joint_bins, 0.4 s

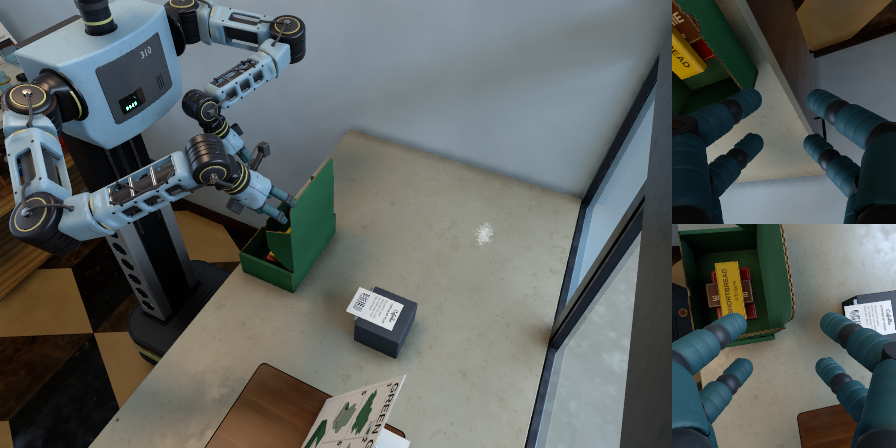R joints 70 43 -57 94 88 -80 52, 551 -116 318, 20 49 -85, 98 -15 14, 48, tips 19 -33 131, 19 32 131, -19 32 131, -19 -32 131. L joints 86 22 -101 127 73 -101 83, 322 73 192, 19 27 -95, -91 40 -7, 29, tips 19 23 131, 19 -23 131, -19 -23 131, -19 23 131. Torso joints 841. Base. Camera 985 -688 1024, -31 61 -73, 89 46 0

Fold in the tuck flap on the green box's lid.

183 16 85 13 83 104 117 113 128 126 128 128 130 128 128 130 128 128 126 128 152 116 83 136 75 135 96 67 128 128 128 128 128 128 128 128 128 128 128 128 128 128 128 128
